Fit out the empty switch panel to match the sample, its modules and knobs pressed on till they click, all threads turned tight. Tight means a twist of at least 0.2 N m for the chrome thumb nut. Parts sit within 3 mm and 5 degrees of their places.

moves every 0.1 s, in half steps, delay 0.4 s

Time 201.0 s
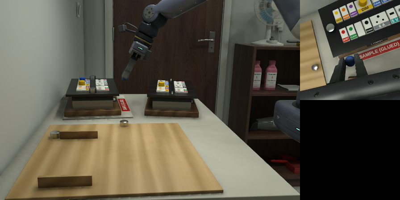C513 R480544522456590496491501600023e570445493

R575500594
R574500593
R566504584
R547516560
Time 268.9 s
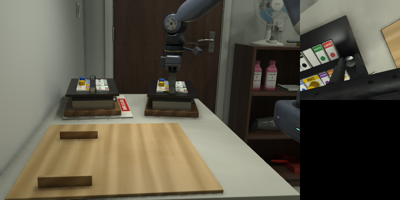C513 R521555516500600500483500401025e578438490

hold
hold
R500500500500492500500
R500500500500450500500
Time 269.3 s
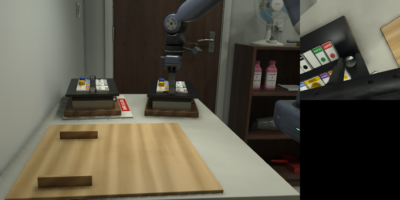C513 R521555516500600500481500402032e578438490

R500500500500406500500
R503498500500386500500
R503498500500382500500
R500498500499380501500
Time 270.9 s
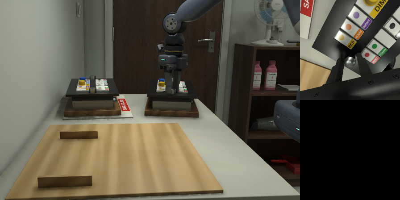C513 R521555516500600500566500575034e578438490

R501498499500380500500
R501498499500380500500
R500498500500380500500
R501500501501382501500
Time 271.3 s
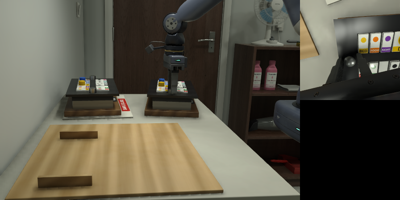C513 R521555516499600500472500596034e578438490

R503500500501380501500
R501498499500382500500
R501498499500382500500
R500498500499380501500
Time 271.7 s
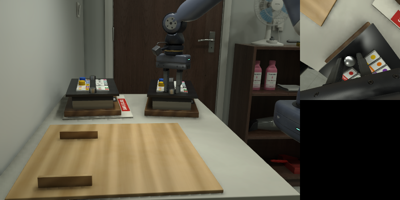C513 R521555516500600500407500538034e578438490

R501498501499388501500
R501500501500430500500
R501500499500476500500
hold
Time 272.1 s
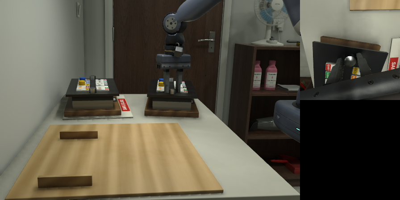C513 R521555516500600500408500462034e578438490

hold
R501498501501500501500
hold
R503500500500500500480
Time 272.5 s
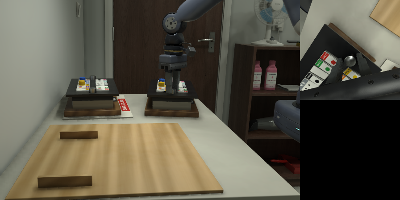C513 R521555516500600500440500420034e578438490

R501500499
hold
hold
R501498501500526500500
R501498501500574500500
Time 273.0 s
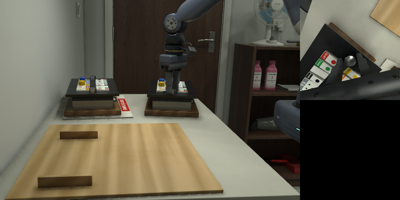C513 R521555516500600500440500420031e578438490

R501498501500608500500
R501498501500618500500
R501498501500620500500
R501498501499620499500
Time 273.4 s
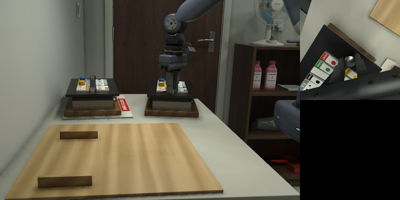C513 R521555516500600500439500421025e578438490

R501498501499618499500
R501498501500618497500
R501498501500620497500
R501498501499620499500
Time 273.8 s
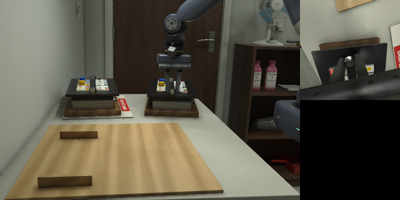C513 R521555516499600500400499500025e578438490

R501498501499620499500
R501498501499620499500
R501498501499620499500
R501498501499620499500
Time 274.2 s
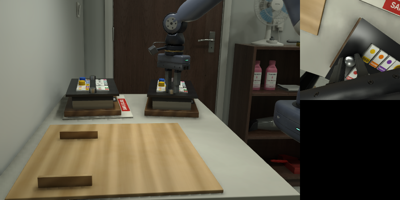C513 R521555516500600500437500578025e578438490

R501498501499620499500
R501498501500620500500
R501498501500620500500
R501498501500620500500
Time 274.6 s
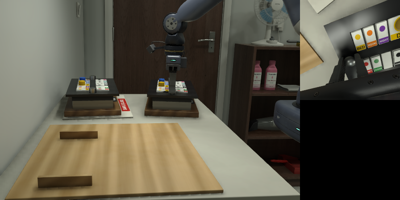C513 R521555516500600500521500598025e578438490

R501498501500620500500
R501498501500620500500
R501498501499620499500
R501498501499618499500
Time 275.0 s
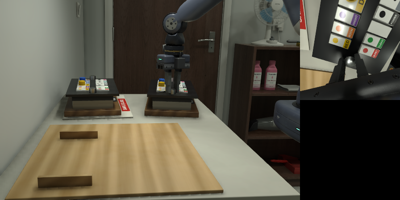C513 R521555516500600500590500545025e578438490

R501498501500620497500
R501498501500620497500
R501498501500618500500
R501498501500620500500
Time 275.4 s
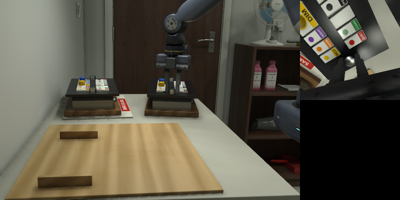C513 R521555516499600500591500458025e578438490

R501498501500594500500
R501498501500546500500
hold
hold
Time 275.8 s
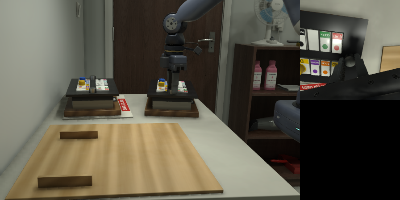C513 R521555516500600500535500406025e578438490

R501498501499498499510
R501498501500498500509
hold
R501500499500500500500
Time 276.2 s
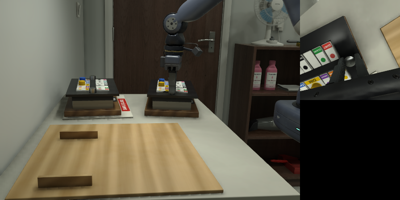C513 R521555516499600500481500402025e578438490

R501500499500492500500
R501498499500450500500
R501498499500406500500
R500498500500384500500
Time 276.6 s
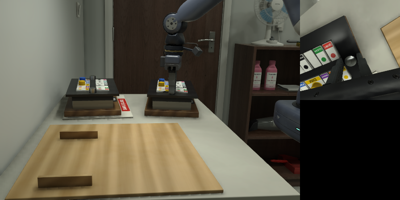C513 R521555516499600500481500402034e578438490

R501500501500380500500
R503500500500380500500
R503500500499380501500
R500498500499380501500
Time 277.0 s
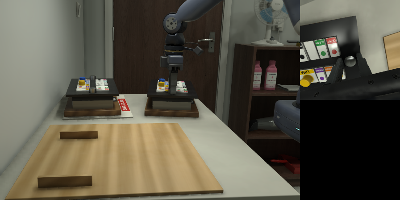C513 R521555516500600500518500402034e578438490

R500498500501380501500
R501498499501380501500
R503498500500380500500
R501498501500380500500
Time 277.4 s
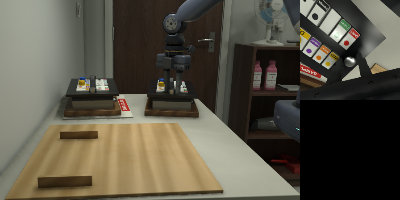C513 R521555516500600500588500452034e578438490

R500500500500380500500
R501500499500382500500
R501498499500382500500
R503498500499380501500
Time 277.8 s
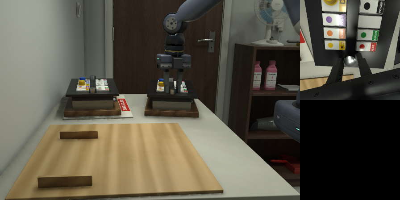C513 R521555516500600500592500539034e578438490

R501498501499382501500
R501500501501380501500
R500500500501382501500
R501498499500380500500
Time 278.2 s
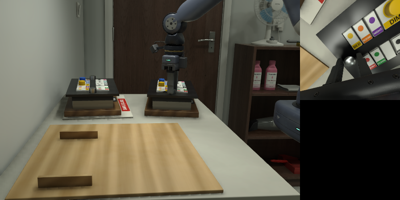C513 R521555516500600500527500596034e578438490

R501498499500380500500
R500498500501382501500
R501500501501382501500
R503500500500380500500
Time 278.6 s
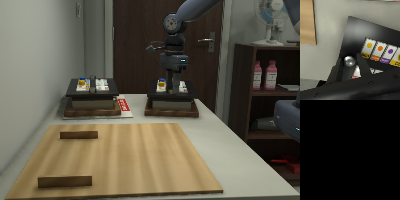C513 R521555516500600500451500587034e578438490

R501498499500380500500
R500498500499382501500
R500498500499390501500
R503500500500430500500
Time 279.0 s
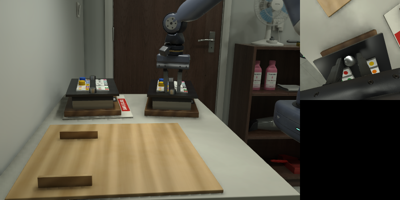C513 R521555516500600500400500505034e578438490

hold
hold
R500498500
R500498500500500500480
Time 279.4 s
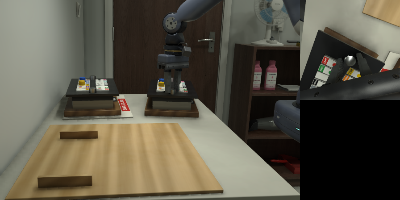C513 R521555516500600499432500427034e578438490

hold
hold
hold
R501500501500508500500
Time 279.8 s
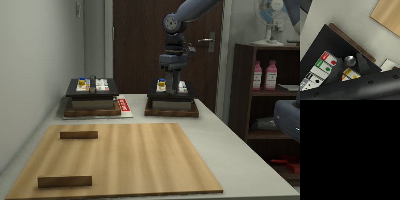C513 R521555516500600500440500420034e578438490

R501500501500550500500
R501500501500596500500
R503500500500614500500
R503500500500620500500
